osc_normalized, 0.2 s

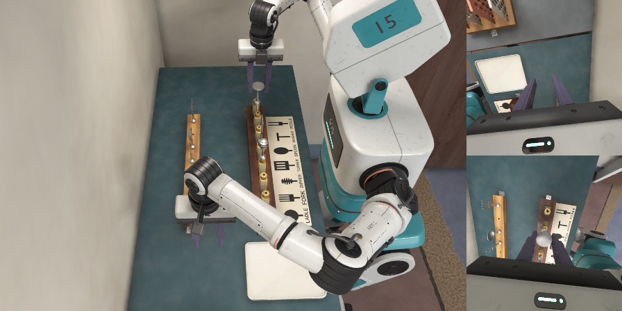R 325 -247 225, 1 0 -100, -100 0 -1, 38. L 480 270 179, 0 0 -100, 100 0 0, 43. Base. Camera 438 804 1106, -2 -66 -75, -100 3 0

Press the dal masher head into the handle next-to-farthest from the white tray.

[-0.011, -0.008, 0.002, 0.000, 0.000, 0.000, 0.55, 0.000, 0.000, 0.000, 0.000, 0.000, 0.000, 0.33, 0.000, 0.000, 0.000]
